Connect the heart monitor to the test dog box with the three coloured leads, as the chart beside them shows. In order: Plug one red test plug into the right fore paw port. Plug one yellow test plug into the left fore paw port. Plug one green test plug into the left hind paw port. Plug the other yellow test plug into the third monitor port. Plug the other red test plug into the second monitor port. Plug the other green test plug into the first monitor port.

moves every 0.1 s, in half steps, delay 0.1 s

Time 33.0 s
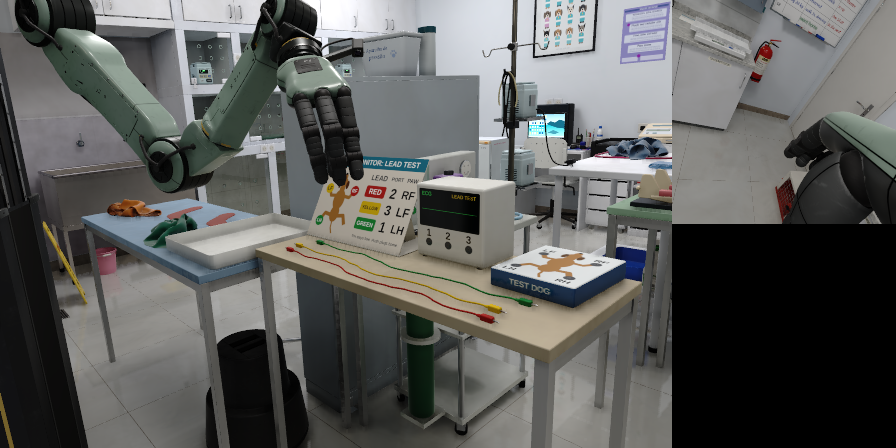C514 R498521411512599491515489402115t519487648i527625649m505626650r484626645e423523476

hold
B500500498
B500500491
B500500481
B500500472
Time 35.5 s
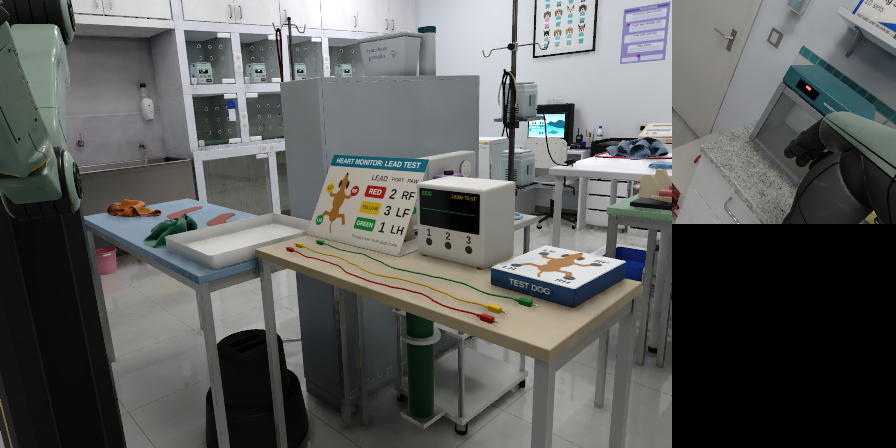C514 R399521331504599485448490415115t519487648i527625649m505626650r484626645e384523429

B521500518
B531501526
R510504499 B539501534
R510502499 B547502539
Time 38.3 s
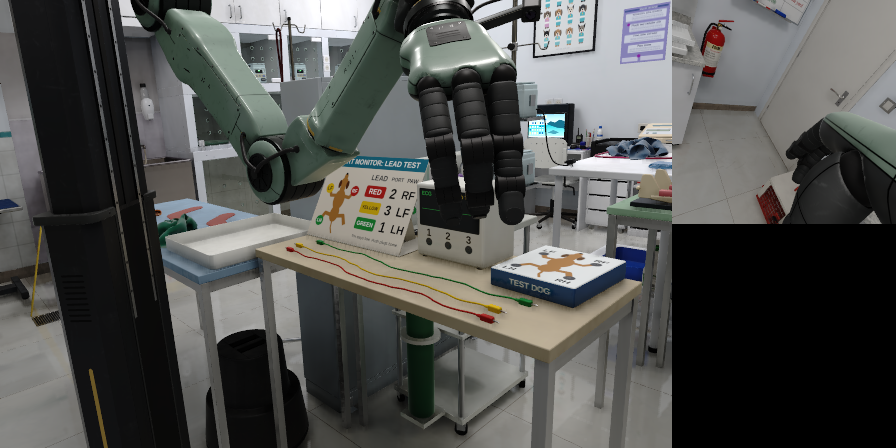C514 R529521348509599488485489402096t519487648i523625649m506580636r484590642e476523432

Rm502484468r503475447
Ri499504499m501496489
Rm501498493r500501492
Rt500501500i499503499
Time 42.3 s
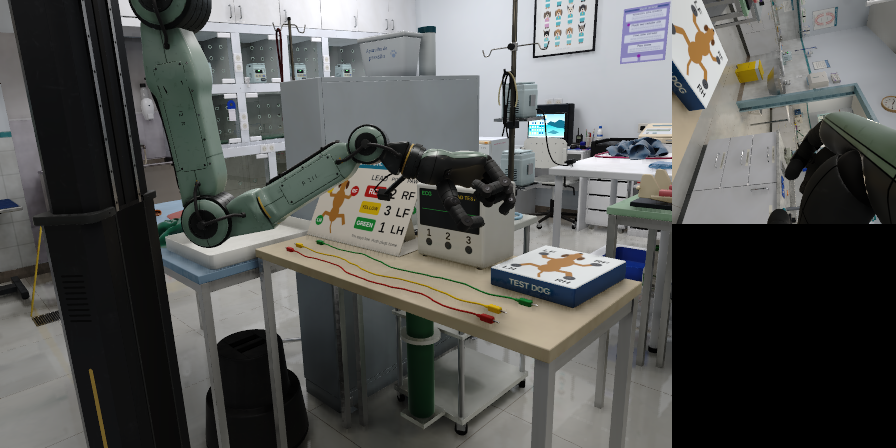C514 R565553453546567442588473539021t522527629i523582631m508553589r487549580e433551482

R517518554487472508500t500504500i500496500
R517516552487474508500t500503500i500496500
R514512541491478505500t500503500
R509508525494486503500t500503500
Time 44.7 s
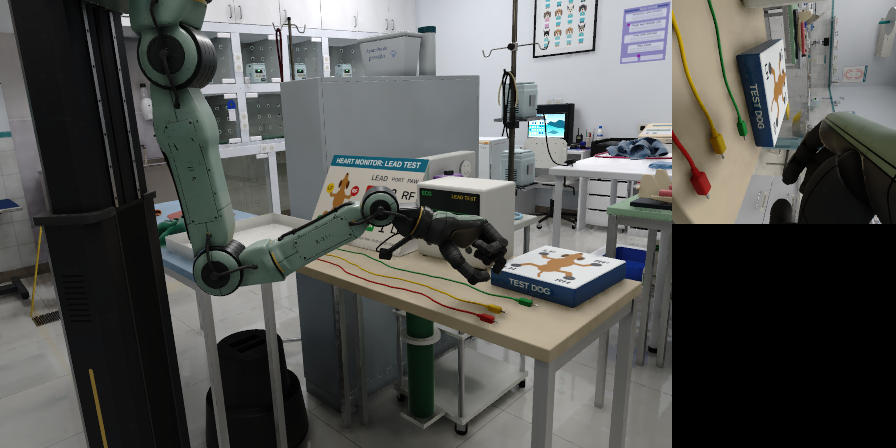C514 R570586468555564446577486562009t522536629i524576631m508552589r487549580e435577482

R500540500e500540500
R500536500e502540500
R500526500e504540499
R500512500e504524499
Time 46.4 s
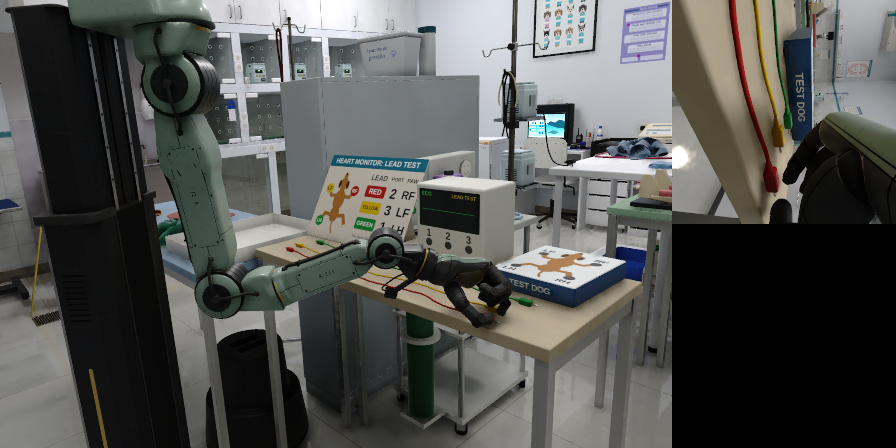C514 R571606465554564445579486560009t522536629i524576631m508552590r487549580e434589482

R484504518
R485502520
R488502518t500502500i500498500
R493504511t500505500i500495500
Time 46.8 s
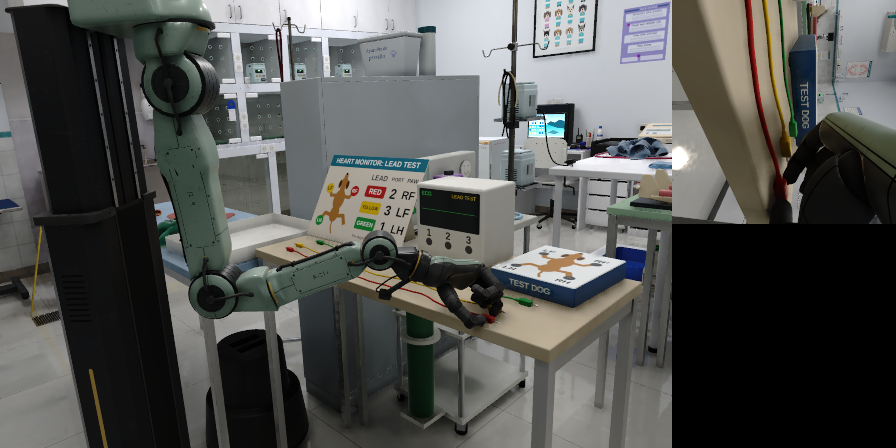C514 R568607469554564445579486560009t522536629i524576631m508552590r487549580e431589483

R497504504
R498504502i500495500
Ri501495500
Rt501502500i501495500
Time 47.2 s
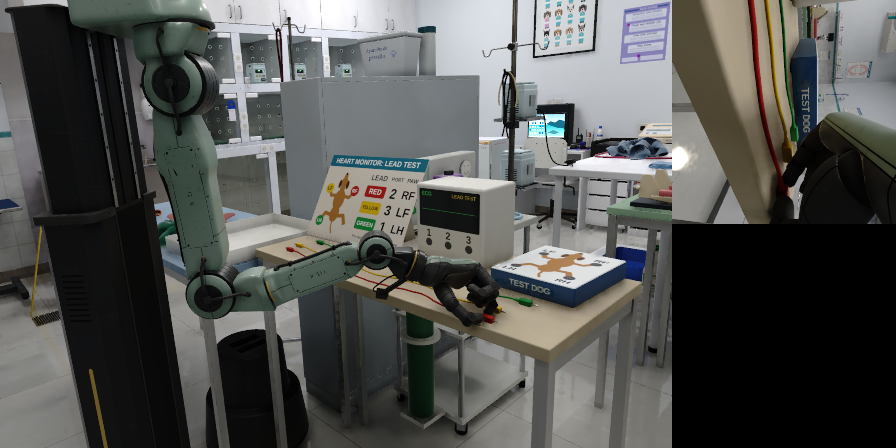C514 R567608470554564445579486560002t521541629i524571631m508552589r487549580e429589483

Rt501505497i501494496m500500498r500500499
Rt503513493i503488492m500499496r500500496
Rt504519489i504482488
Rt503514492i503486491m500500496r500500496
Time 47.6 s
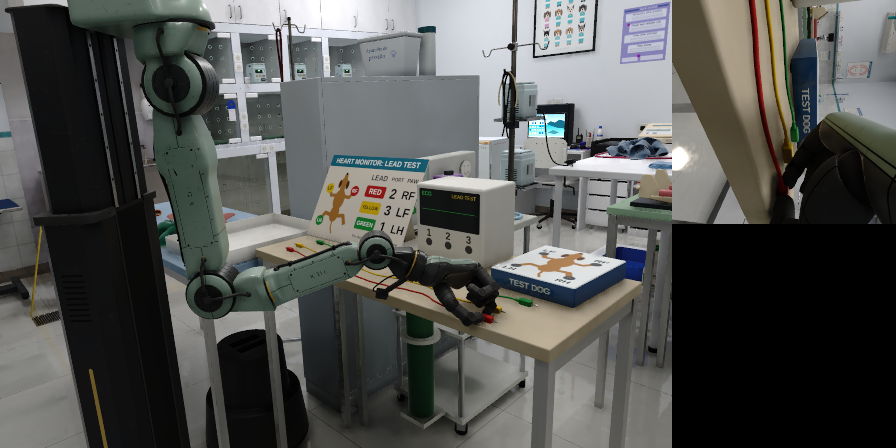C514 R567608470554564445579486560000t522541628i525569630m508552588r487549578e430589483

Rt503516492i502484491m500500496r500500497
Rt501513494i500486493m500500496r500500497
Rt501516492i497485492m500500496r500500497
Rt503515493i502485492m500500496r500501497
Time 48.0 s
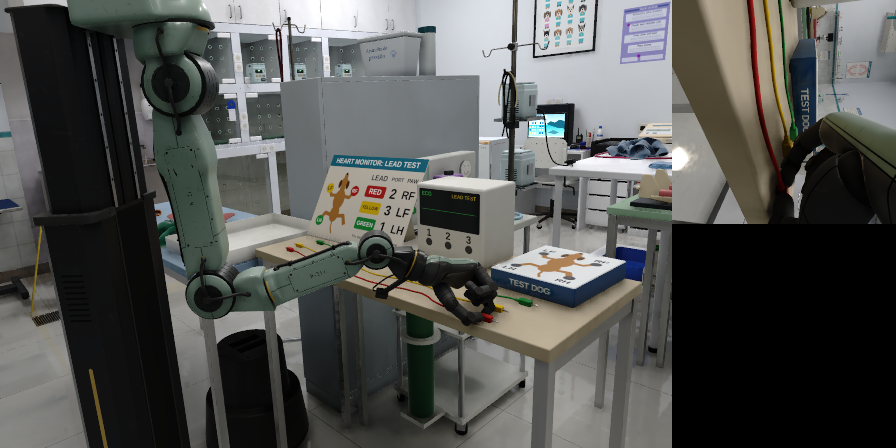C514 R567608470554564445579486560000t522542628i525569631m508552583r487549574e429589483

Rt503510495i502489494m500500496r500501497
R500500498t503512494i502488493m500500496r500501497
R500492498t503511495m500501497r500501497
R502480500502502500500t503508496i502491495
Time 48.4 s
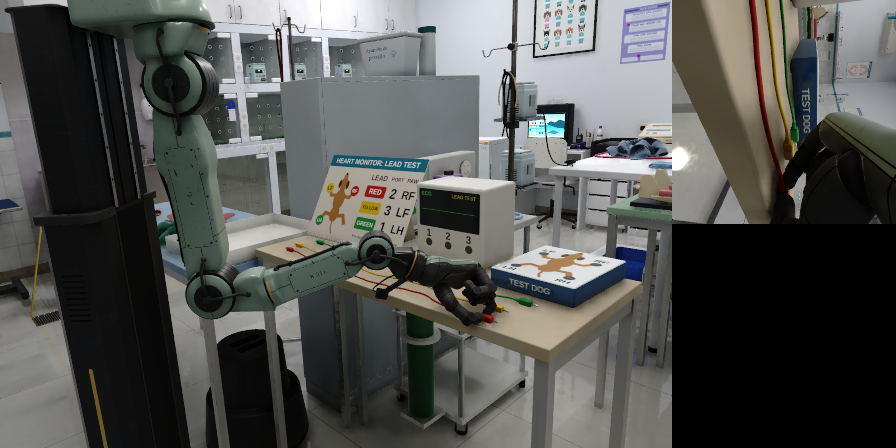C514 R567608470554564445579486560000t521542628i524569631m508552578r487550570e429589483

R506466503508504499500m500502499r499501498
R513458504512506500500t502509496r499502499
R523458507516510500500
R532464510522514501500
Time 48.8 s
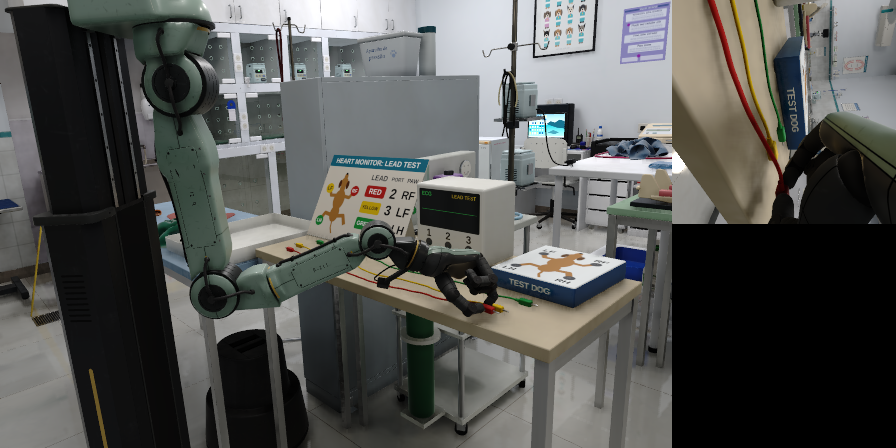C514 R568602471552567447580483557001t523541628i525568631m508554575r486551567e433589483

R540472513526516501500
R544478514528518500500
R549480516530518500500
R549482518532518500500t502511495i502489494
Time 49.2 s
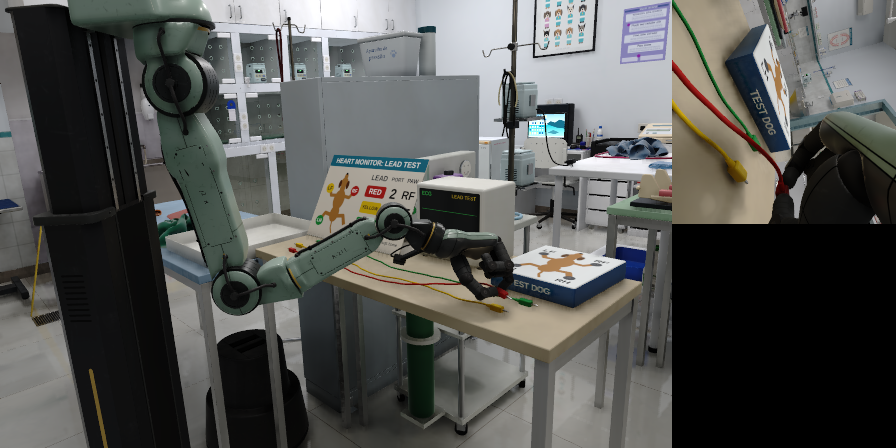C514 R576596474546576455586473543001t522542628i525568631m508554575r486552567e444588483

R549484516533520502500t502513494i502487493
R549484516533520502500t502515493i502485491
R549482516532518500500t502517492i503483490
R549484516532518500500t503519490i502482488
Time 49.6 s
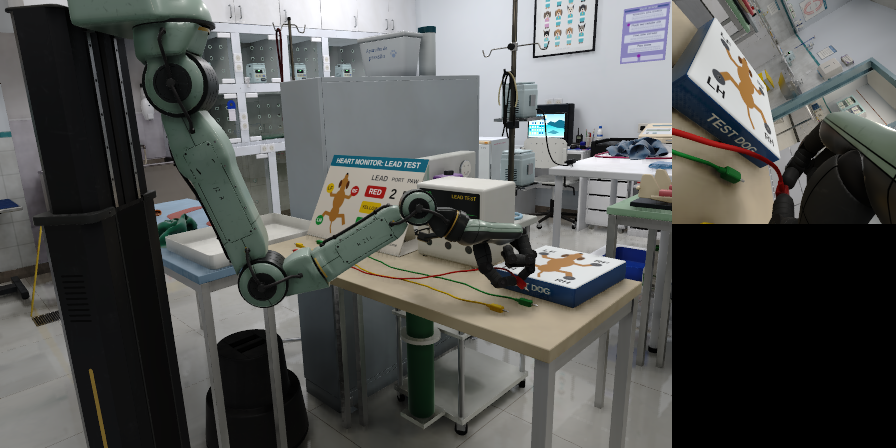C514 R587592478539586469592466522000t522542628i527568631m508554575r486552567e457584483

R549484516532520500500t503519490i496484489
R549484516532520500500i501482488
R549484516532518500500t505520489i504481487
R546484514532518500500
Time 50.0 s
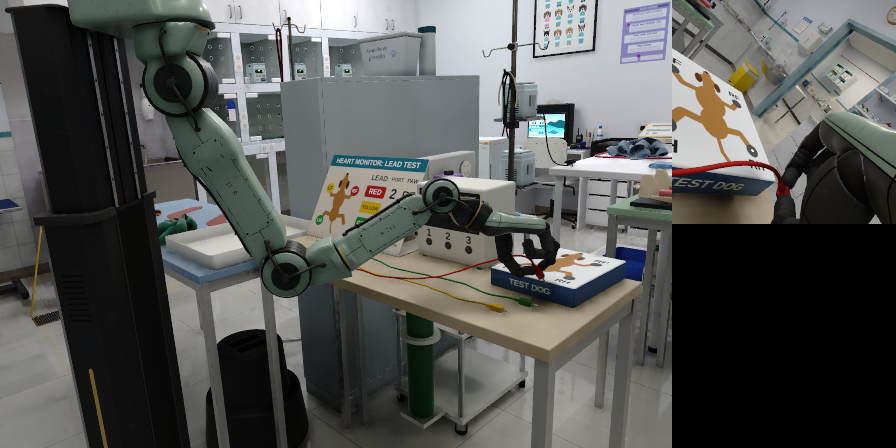C514 R597589482536592486593464499000t521542629i525568631m508554575r486552567e469580484

R546486514532520500500
R547486516532520500500
R547488520532518500500
R545490520532518500500
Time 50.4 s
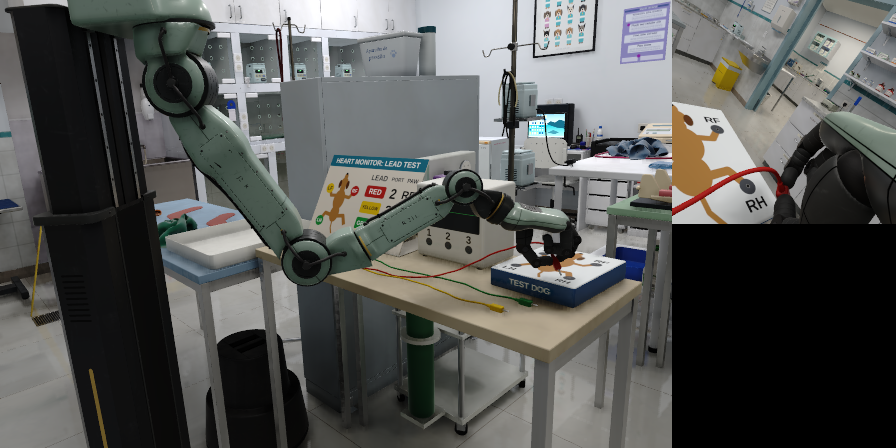C514 R608586486535594504591467476000t521542629i525568631m508554575r486552567e479574484

R543490520530520500500
R543490522530520500500
R545492522532518500500
R545494522532520500500
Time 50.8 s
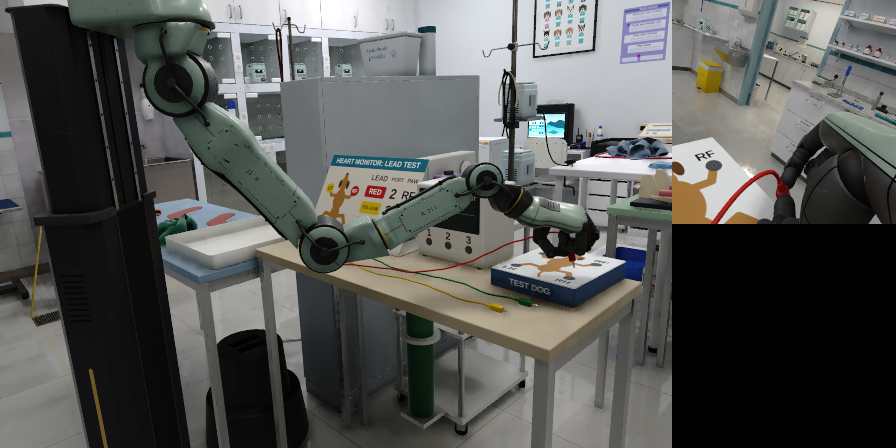C514 R618584492536591521586476456000t521542629i525568631m508554575r486552567e488568485

R543494522532520500500
R542496525532520500500
R541496523530518500500
R537496521528516498500
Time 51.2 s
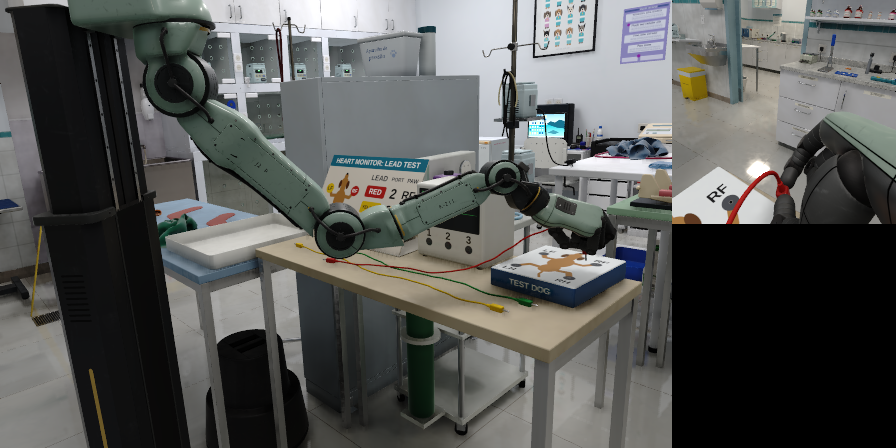C514 R628583498540583538579490439000t521542629i525568631m508554575r486552567e496561487

R529502520520512499500
R518510516512508500500
R507506509t506518490i503483488
Rt506517491i503483489
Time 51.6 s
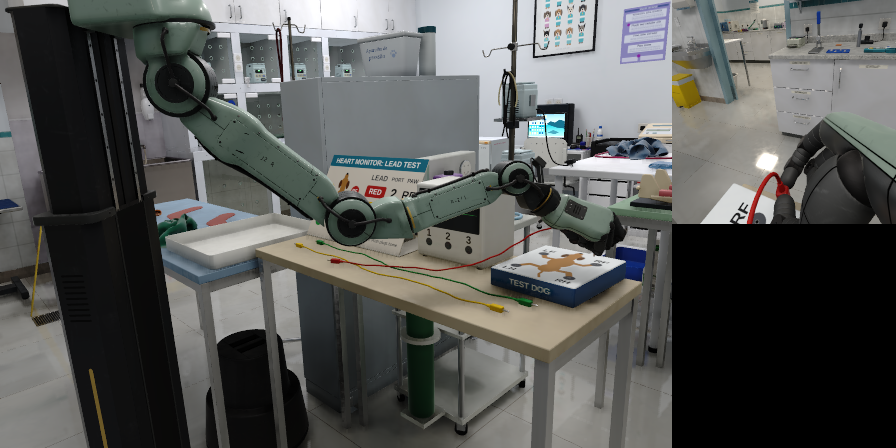C514 R635583503544577547572501431000t521542629i525568631m508554575r486552567e501556488

Rt505513493i502487492m500500499r500500499
Rt504509496i502491495
hold
hold
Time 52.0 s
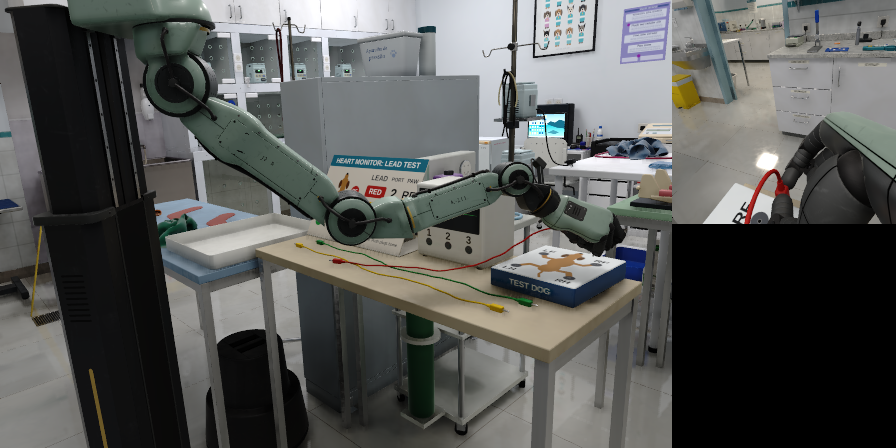C514 R635583503544576547572501431001t523541629i525568631m508554575r486552566e501556488

hold
hold
hold
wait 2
R505502505
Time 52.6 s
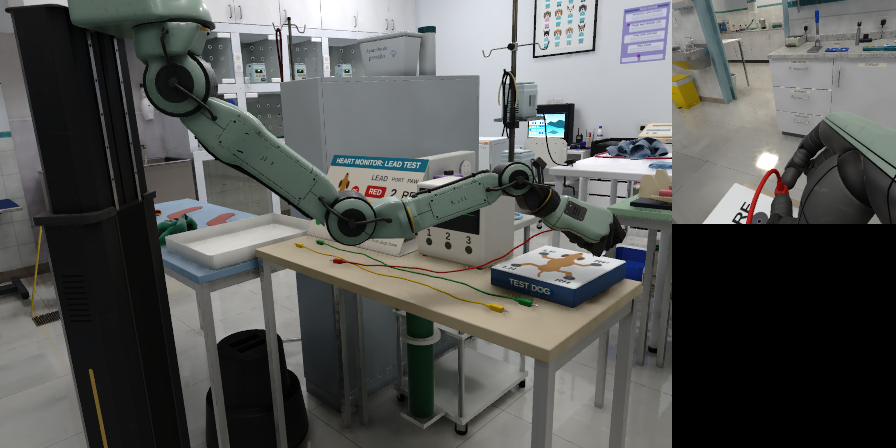C514 R635583503544576547572501431001t524541629i525568631m508554575r486552566e501556488

R510506513500500498500
R515508522t501509495m500500501r500500501
R520514528498502498500
R518516526t501510495i502490494
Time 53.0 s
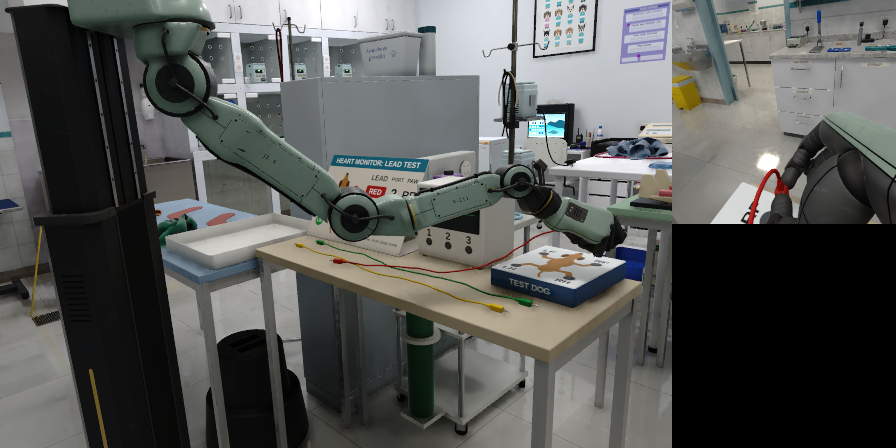C514 R638585506545576547572500431001t524541629i525568631m508554575r486552567e502555490

R513518520500500498500
R508516511i501491495
R502516502t501509496
R500514500
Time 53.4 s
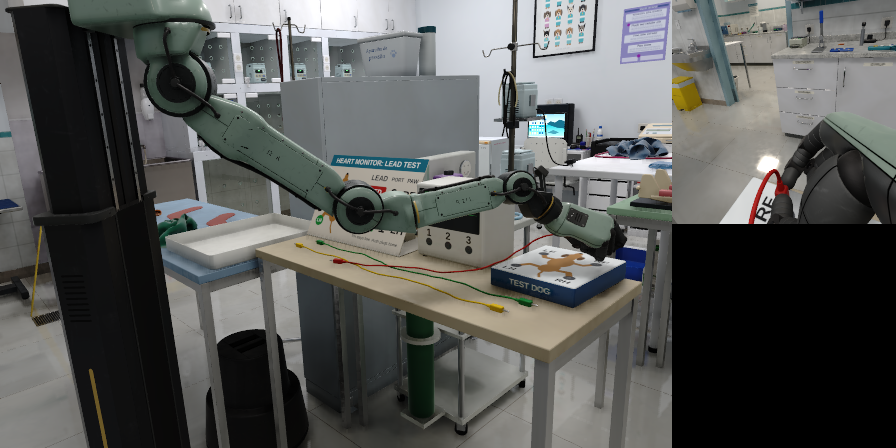C514 R641589510546576546572499431001t523541629i524568631m508554575r486552567e505552492

R500514500
R498512500
hold
Rt501512495i502490494
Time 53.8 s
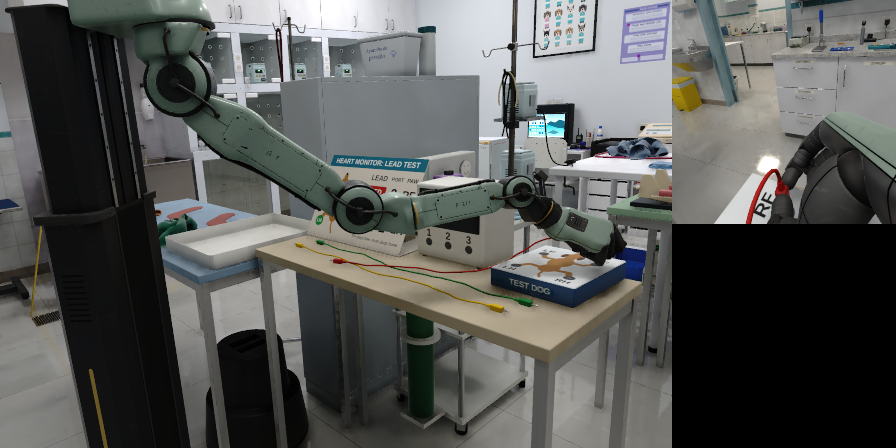C514 R641591510546576546572498431001t523541629i524568631m508554575r486552567e505552492

R500508500t502514494i503488493
Rt502516492i503486491
Rt502518491i503484490
Rt501513493i500487492
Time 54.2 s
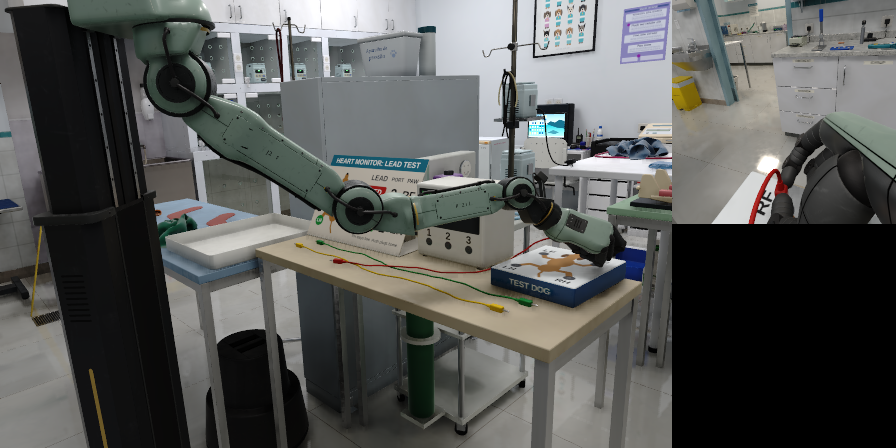C514 R640592510546576546572499431000t523542628i527568631m508554575r486552567e505552492

hold
Rt502511495i502489494
Rt502514494i503487493
Rt502516492i503486491
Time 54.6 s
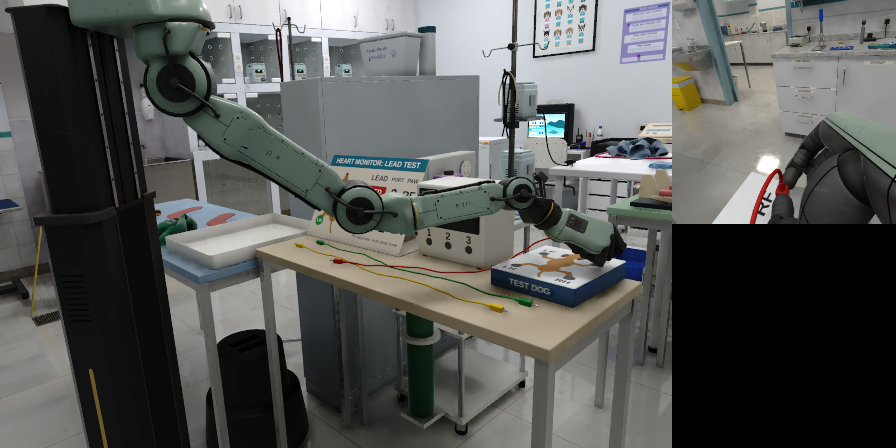C514 R641592510546576546572499431001t523541629i524568631m508554575r486552567e505552492

Rt502519490i503483489
Rt502520489i502481488
R502502498t503519490i502482489
R502506498i502482488
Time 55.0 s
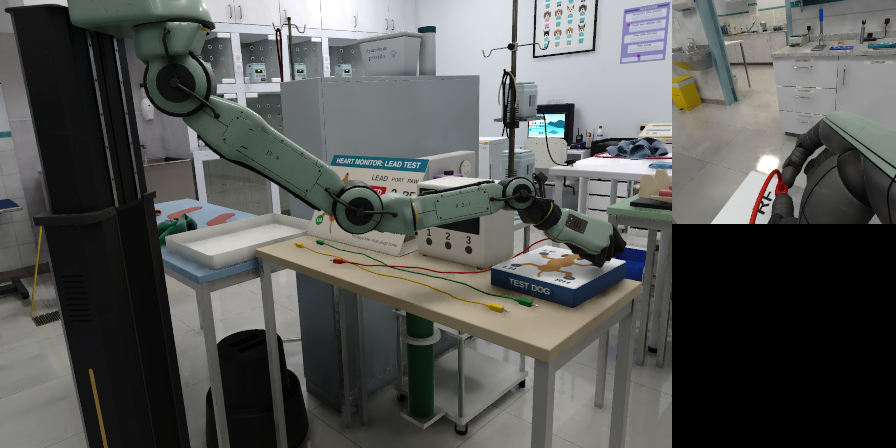C514 R640592510546576546572499431000t523542628i526568631m508554575r486552567e505552492

R500510500t503520489i503481488
R500512500
R500514500
R500516500
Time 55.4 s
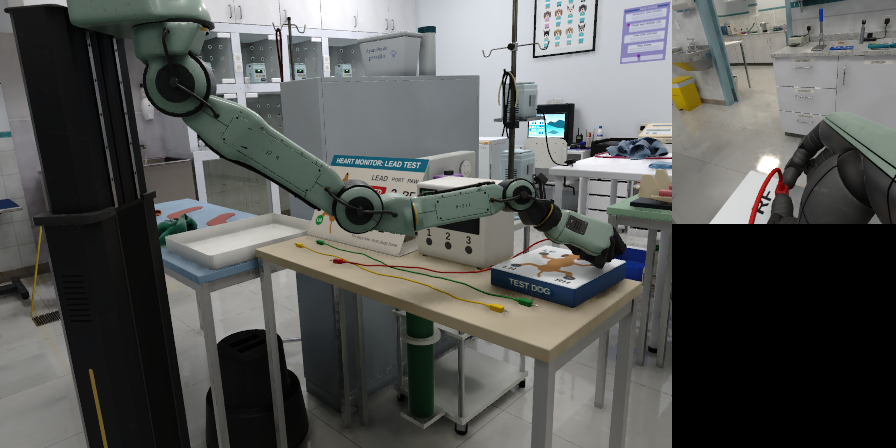C514 R641593510546576546572498431001t523541629i525568631m508554575r486552567e505551492

R500516500
R500520500
R500522502
R500524502
